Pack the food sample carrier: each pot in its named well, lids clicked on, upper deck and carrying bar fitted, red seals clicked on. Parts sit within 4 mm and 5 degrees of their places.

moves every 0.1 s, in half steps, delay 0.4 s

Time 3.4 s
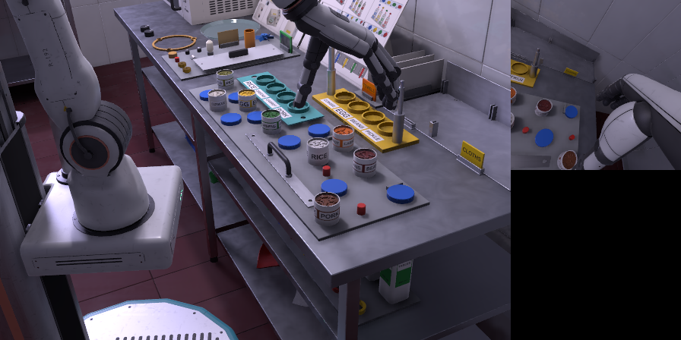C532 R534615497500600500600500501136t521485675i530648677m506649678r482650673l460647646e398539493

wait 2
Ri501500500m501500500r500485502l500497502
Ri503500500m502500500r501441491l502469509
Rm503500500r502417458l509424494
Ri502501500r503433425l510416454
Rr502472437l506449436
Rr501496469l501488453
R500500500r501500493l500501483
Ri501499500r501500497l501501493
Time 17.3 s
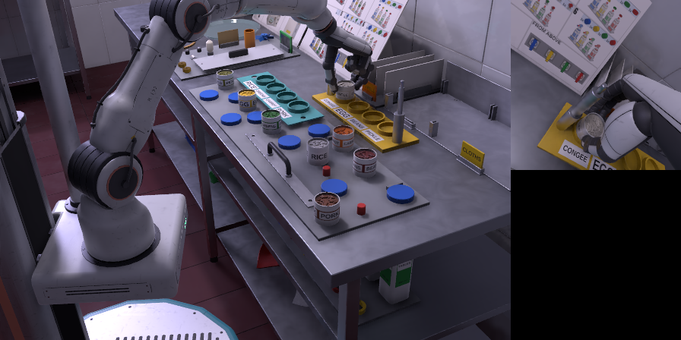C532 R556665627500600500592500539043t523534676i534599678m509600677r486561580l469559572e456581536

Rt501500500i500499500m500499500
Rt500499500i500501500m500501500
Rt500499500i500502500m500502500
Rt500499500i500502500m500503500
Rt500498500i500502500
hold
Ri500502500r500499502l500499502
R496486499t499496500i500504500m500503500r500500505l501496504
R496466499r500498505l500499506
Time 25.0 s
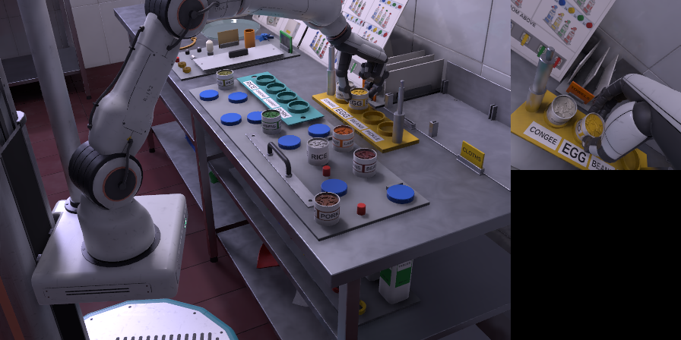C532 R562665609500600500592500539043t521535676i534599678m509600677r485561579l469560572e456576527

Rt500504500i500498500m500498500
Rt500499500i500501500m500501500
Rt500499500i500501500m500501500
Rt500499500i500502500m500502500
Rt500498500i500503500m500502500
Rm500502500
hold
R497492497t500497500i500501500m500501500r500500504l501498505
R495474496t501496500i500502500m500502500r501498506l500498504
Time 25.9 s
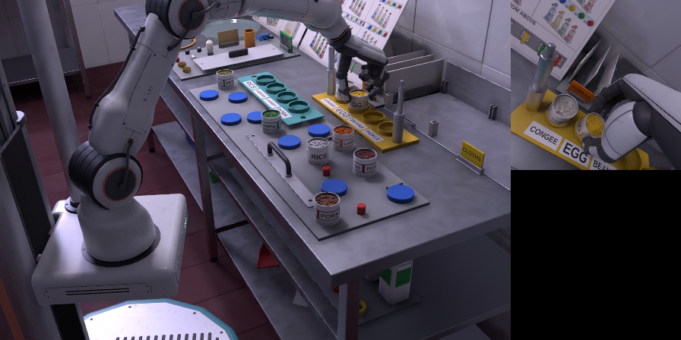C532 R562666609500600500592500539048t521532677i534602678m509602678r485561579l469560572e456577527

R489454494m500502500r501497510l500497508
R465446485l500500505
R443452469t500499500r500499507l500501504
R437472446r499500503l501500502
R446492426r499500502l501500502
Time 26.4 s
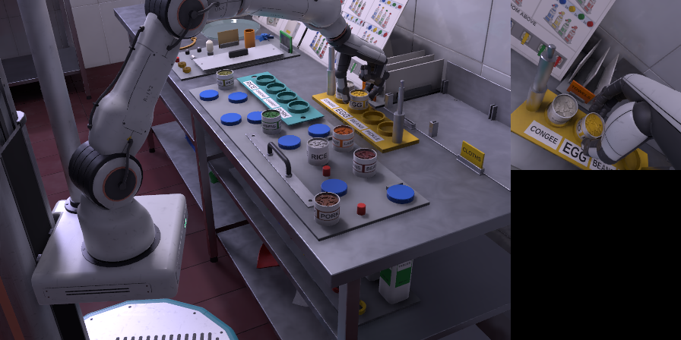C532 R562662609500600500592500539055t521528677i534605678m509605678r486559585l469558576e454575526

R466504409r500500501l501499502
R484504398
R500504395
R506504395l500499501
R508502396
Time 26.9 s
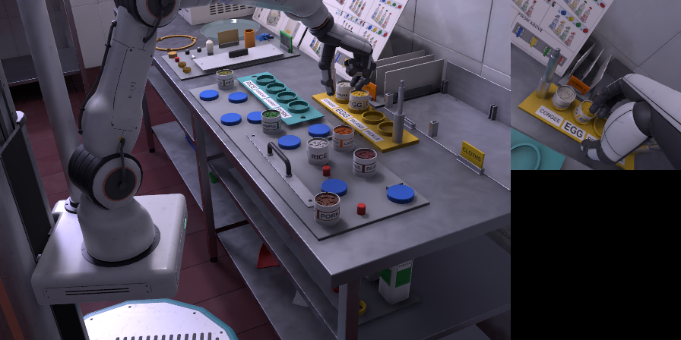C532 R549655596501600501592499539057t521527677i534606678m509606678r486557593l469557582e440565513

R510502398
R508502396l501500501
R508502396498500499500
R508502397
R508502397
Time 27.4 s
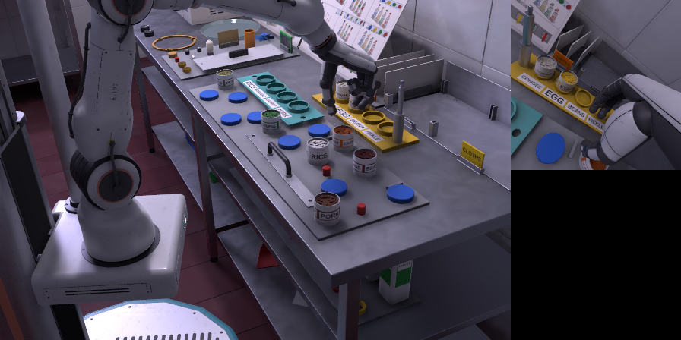C532 R549656569500600501592500539057t521527677i534606678m509606678r486557594l469556584e433561502

R508502402
R508502410
R506504430
R503502453
R501498477
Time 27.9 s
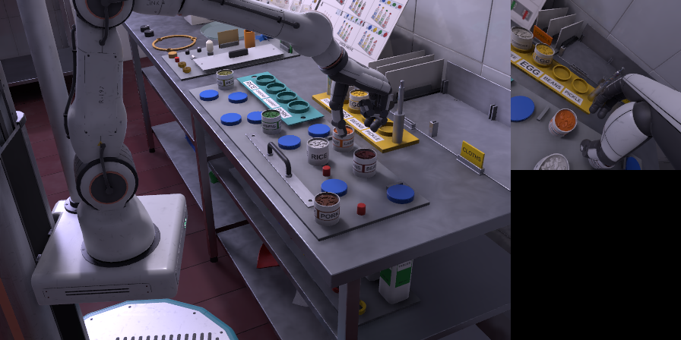C532 R551657541500600501592499539057t521527677i534606678m509606678r486557594l470556585e428559496

hold
hold
R498500499
R498502499
R498516499
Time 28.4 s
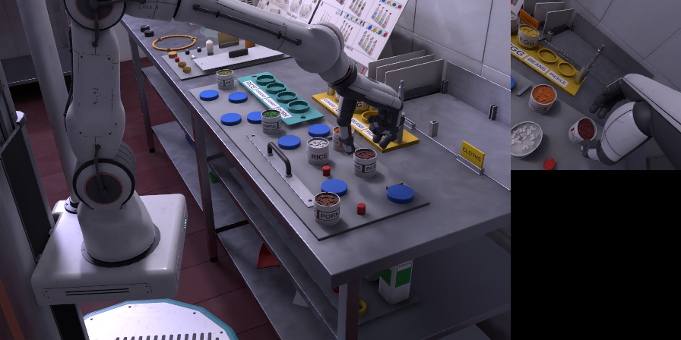C532 R553658528500600501592500539057t521527677i534606678m509606678r486557594l470556585e427559495

R498530499t500503500i500497500m500497500
R498538499t500504500m500498500l500500499
R499534497t500502500l500499500
R498520499l500499500
hold
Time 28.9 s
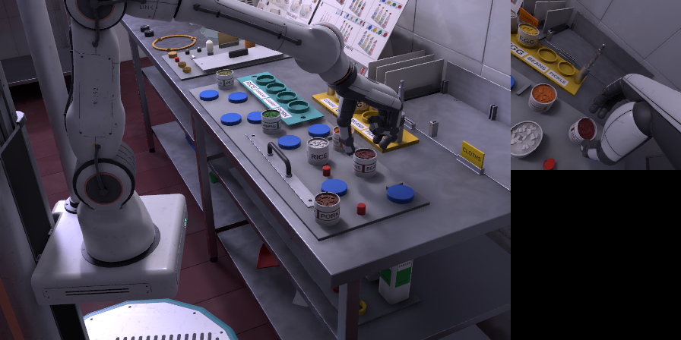C532 R553660528500600500592500539057t521527677i534606678m509606678r486557594l470556585e429559495

hold
Rt500502500i500496500m500497500l500501500
R499498497t500505500i500494500m500495500
Rm500495500
Rt499500500i499498500m501500500
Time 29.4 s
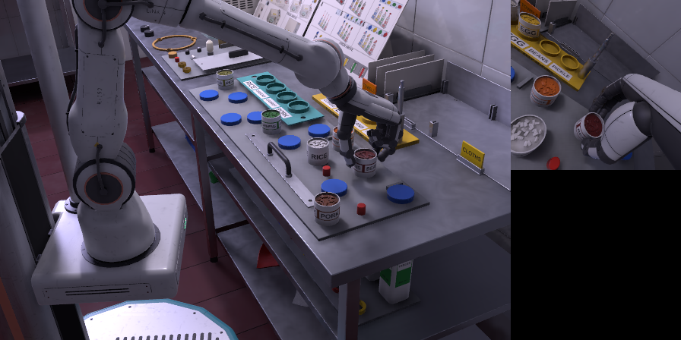C532 R553666528500600500592500539052t522530677i534603678m509604678r486557594l470555585e430560495

Rt500506499i499496499m500499499r500500499l501500499
Rt501513497i499492498m500495498r500500496l501501496
R498498499t502518496i499490498m499493498
R498488499r500500496l501501496
R498476499t502517496i499489497m500493498r500500496l501501497
R499456504r500500496l501501497
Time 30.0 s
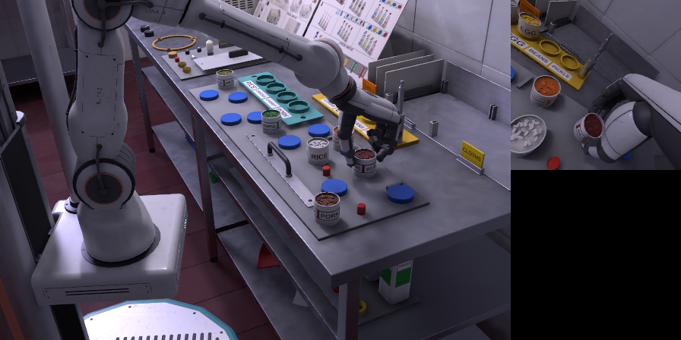C532 R553666528500600500592500539045t521533677i534599678m509599677r486557592l470556583e430560495

R500438513r500501496l500501497
R498426531r500501496l500500497
R498428552i498490498r499501496l500501497
R499444575
R500472590r499501497l500501497
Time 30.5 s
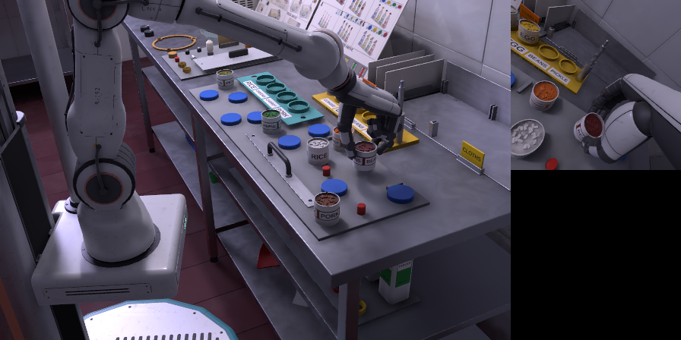C532 R553658529500600500592500539043t521534676i535598678m509598677r486558585l470558577e427559495

R501496601
R501508603t502517497i498489498r500502498
R499516601
R499518601
R505520596
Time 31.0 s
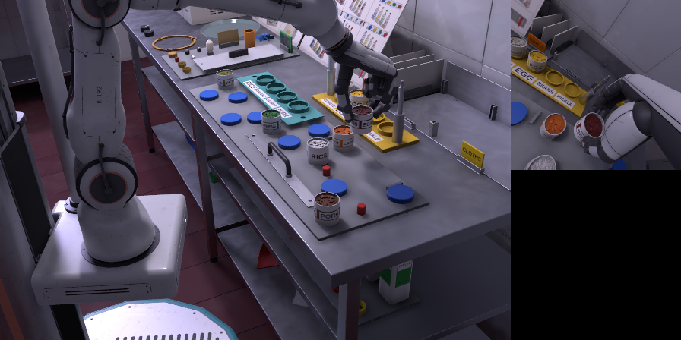C532 R553647550500600499592500539043t521534676i534599678m509598677r486559580l469559573e429560498

R513520597
R529520587
R546520578
R559524557
R560524534
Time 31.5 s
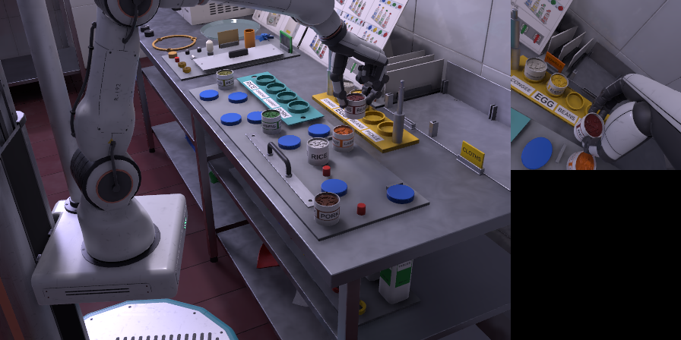C532 R555652577500600499592501539043t521534676i534599678m509598677r486560579l469559572e440563508

R544524514
R523522505
R508512501
R503500497
hold
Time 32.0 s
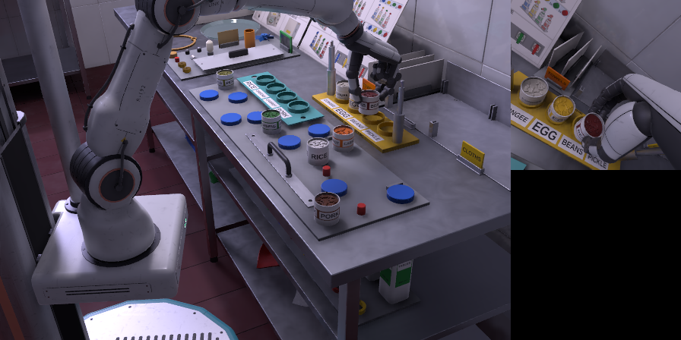C532 R568659592499600499592501539043t521534676i534599678m509598677r486560580l469559572e455573519

hold
R499506497
R501514498
R501518498
R499516497
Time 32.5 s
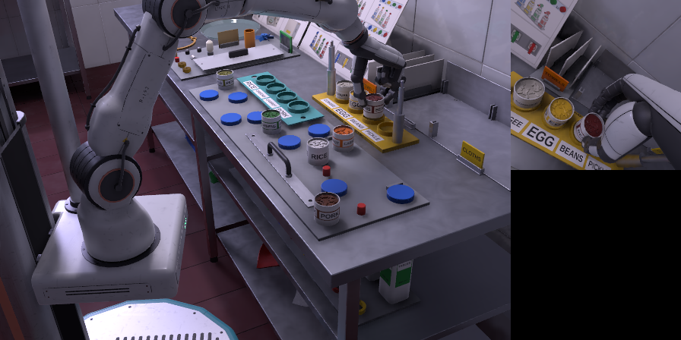C532 R570661592500600500592500539043t521534676i534599678m509598677r486560580l469559572e456573520

R498510499
R498502499
hold
hold
Rt501509499i499495499m500497500
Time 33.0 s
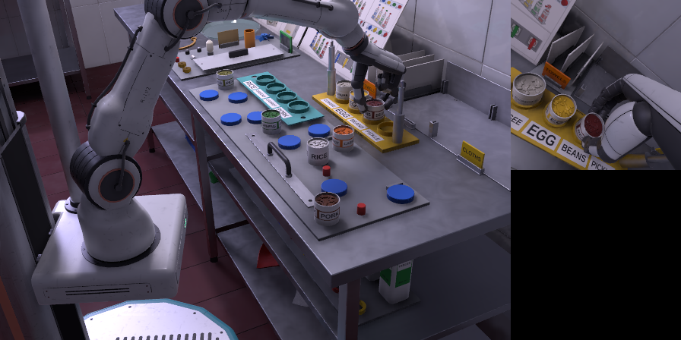C532 R570665592500600500592500539043t521533676i534598678m509598677r486560579l469559572e457574520

Rt500499500i500499500m500499500
Ri500501500m500501500
Rt500499500i500502500m500502500
Rt500499500i500502500m500503500
Rt500498500i500503500m500503500
Rt500497500
Rt500499500i500503500r500499502l500499502
Ri500501500r500496505l501496504
Rr500498508l501497507
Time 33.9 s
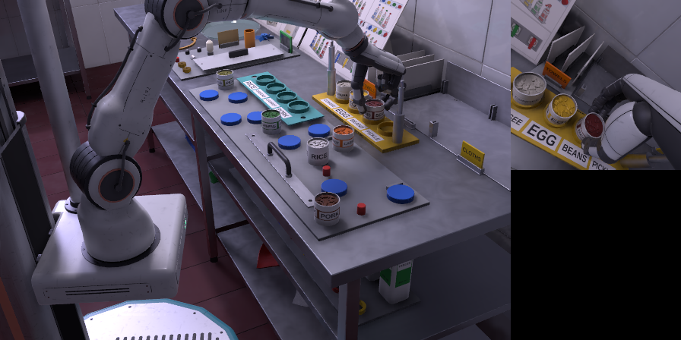C532 R570666592500600500592500539048t521531677i534601679m509601678r486560580l469559572e457574520

R496484501t501498500i500502499m500503500r500499506l501499504
R491462503r500500504l501500503
R469450517500496500500m500503500r500500503l500500502
R440458537500490500500t500499500r500500503l500500502
R418476551500486500500r500500503l500500502
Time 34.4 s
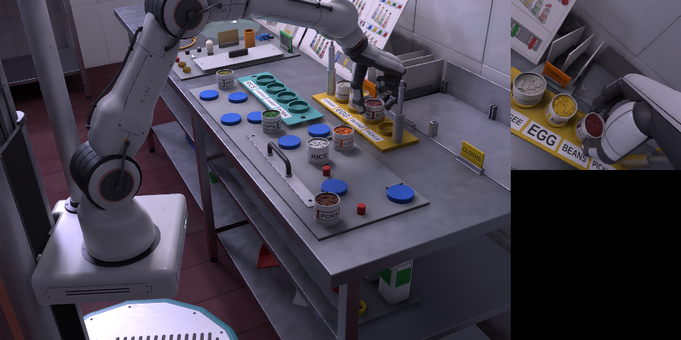C532 R570666592500600500592500539052t521529677i534604679m509603678r486557585l469556577e457574520

R410488559500484500500r500500503l501500502
R407498560499482502500r500500503l501500503
R407500560499484502500
R410500559499484502500l500500502
R407500560501484503500
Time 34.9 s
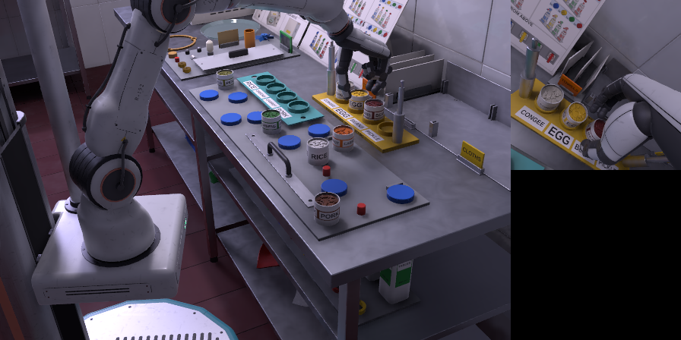C532 R556656601501600500589499546057t521527677i534606678m509606678r486557591l469556581e447569519

R407500560501484503500
R407500560501484503500
R407500560501482503500
R410500559502484501500
R407500560502484501500
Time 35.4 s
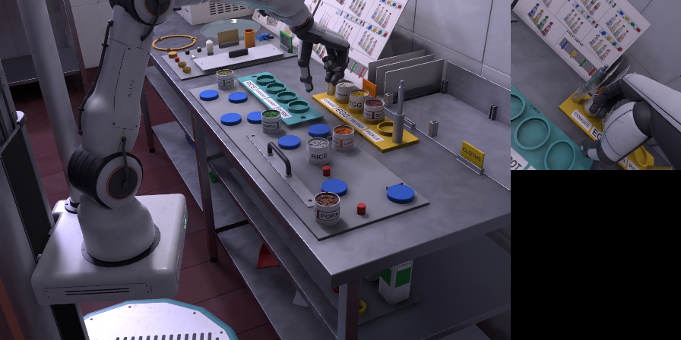C532 R532657618501600500581500559057t521527677i534606678m509606678r486557594l470556585e439566521

R409500561499484502500
R409500561499484502500
R409500561501484503500
R408500559501484503500
R407500560501484503500
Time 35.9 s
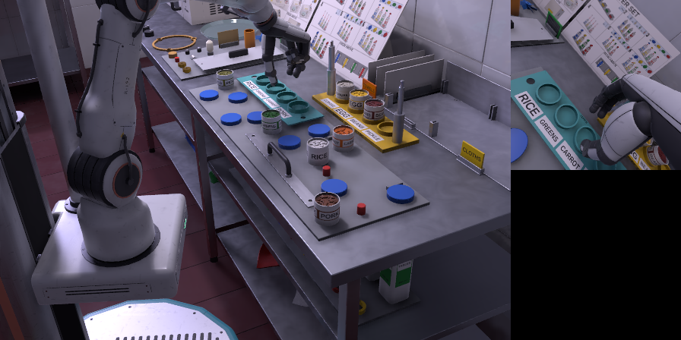C532 R507657635501600500571499571057t521527677i534606678m509606678r486557594l470556585e433566524

R411500560502484501500
R415500557502484501500
R428500546501486503500
R447500533501490503500
R470498520
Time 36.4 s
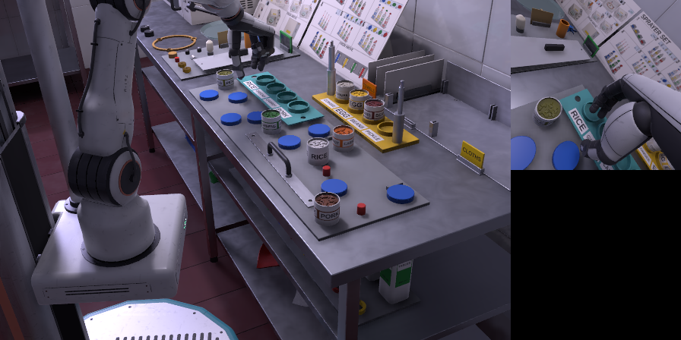C532 R482658652501600499559500580057t521527677i534606678m509606678r486557594l470556585e428568530

R489498507
R498498499
hold
hold
R501516498
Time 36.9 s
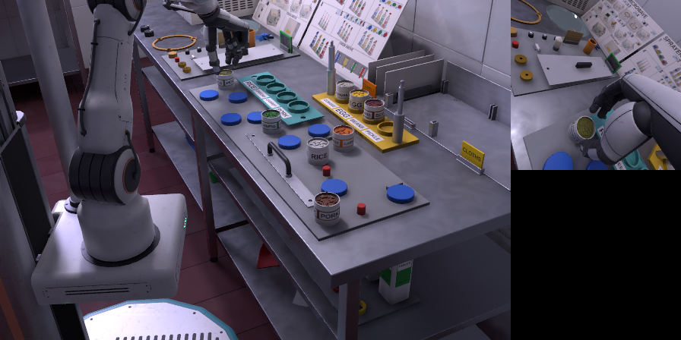C532 R468658663501600499552500585057t521527677i534606678m509606678r486557594l470556585e426570535

R501532498t500503500i500498500m500498500
R501538498i499500500m500499500
R501530498502498501500t500508499i499497500m500497500r500500497l501500498
R501518498t500501500i500501500m500500501r499500500l501500500
R501506498t500506499i500497500m500497499r500500499l500500499
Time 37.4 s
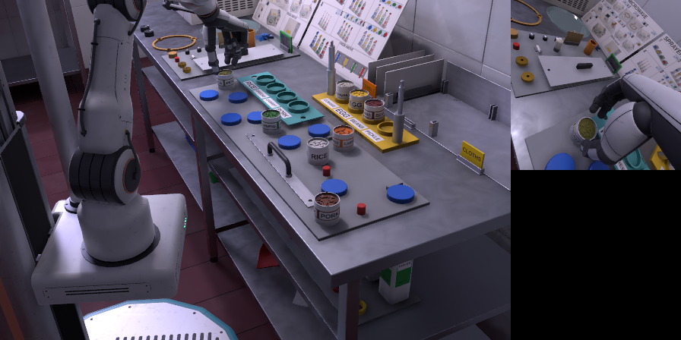C532 R468659663500600500552500585057t521527677i534606678m509606678r486557594l470556585e426570535

Rt500497500i500499500m500499500r500500501l500500501
Rt500501500m500497500r500500501
Rt500498501i500497501m500496501
Rt500498500m500495500
Rt500498500i500495500m500500499
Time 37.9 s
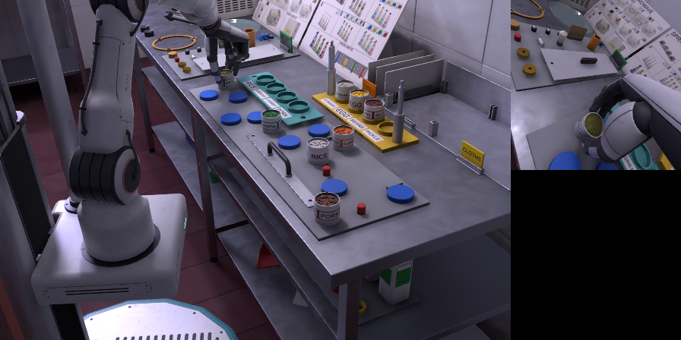C532 R468666663500600500551500586048t522533676i533603678m509603677r486557593l470556584e427571536

Rt500504499i500499499m500498499
Rt501512499i500496499m500496499r500501497l500500497
Rt501518497i499494498m500492498r500500496l501500496
Rt501517497i499492499r500500496l501501496
R501496498t501517496i499491498m500491497r500500496l501501496
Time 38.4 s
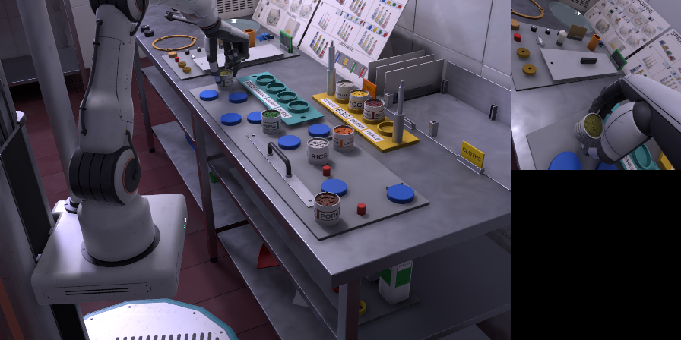C532 R468666663500600500551500586048t521530676i533599678m509600677r486557594l470556585e427571536

R501488498r500500496
R501476498r500501496l501501497
R504456493r500501496l500501497
R515442486
R540442469r500501496l500501497
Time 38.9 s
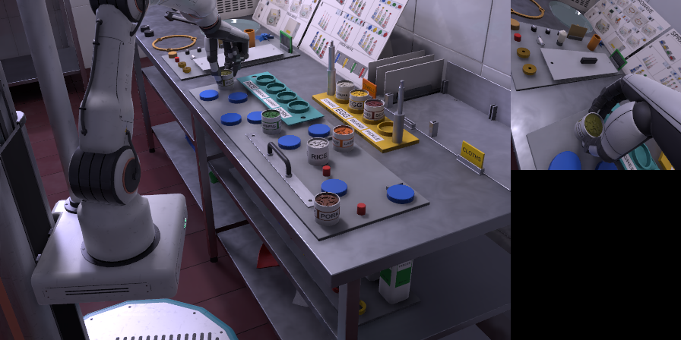C532 R468666663500600500551500586043t522534676i534599678m509599677r486557587l470557578e427570536

R560458450
R574476440
R580488435r499502498l500501498
R580496433
R582494434
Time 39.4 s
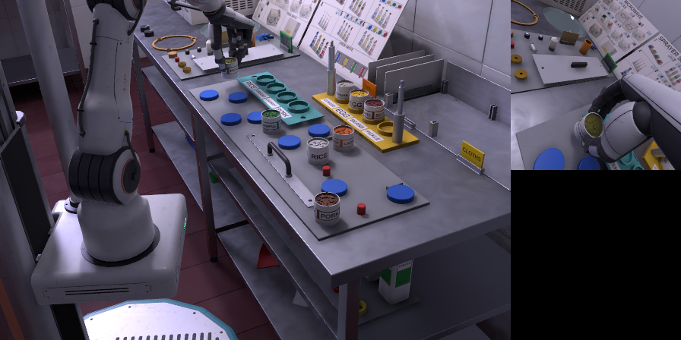C532 R475654656500600500551500586043t522534676i534599678m509599677r486559582l470558574e428567529

R582494434
R580494435
R580494433
R582494434
R583494432
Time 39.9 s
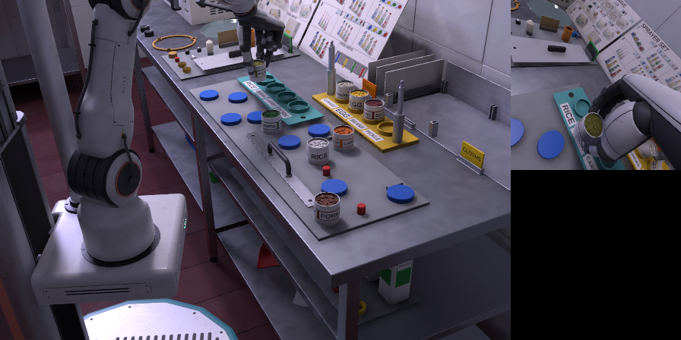C532 R498652639500600501551500586043t522534676i534599678m509599677r486560580l469559572e432565521

R580494433
R580494435
R580496433
R580496433
R580492433
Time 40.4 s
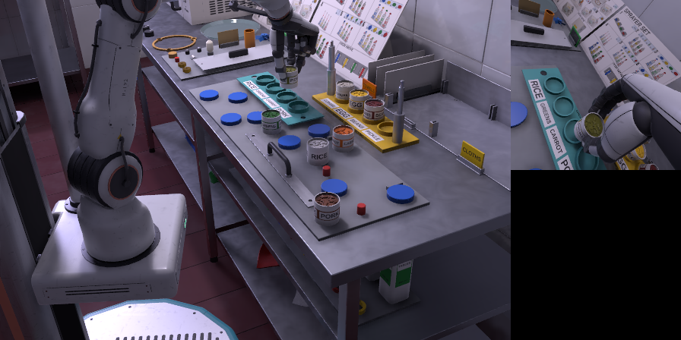C532 R520651621499600501551500586043t522534676i534599678m509599677r486560580l469559572e437565516

R580492433
R580494435
R580494433
R580494433
R580494433
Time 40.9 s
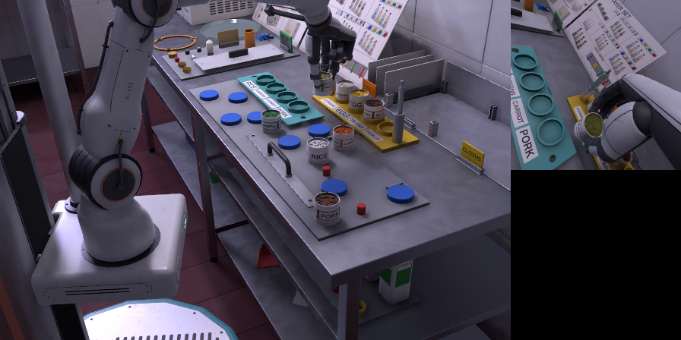C532 R540650605499600500551500586043t521534676i534599678m509599677r486560580l469559572e443566515

R580496433
R578500435
R575510438
R558532451
R534550471
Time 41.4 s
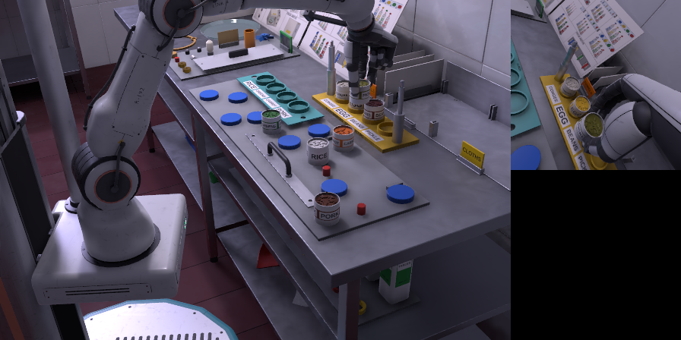C532 R564649586499600500551500586043t521534676i534599678m509599677r486560580l469559572e458572512

R515548486
R504534495
R499516497
R496504499499500497500
hold
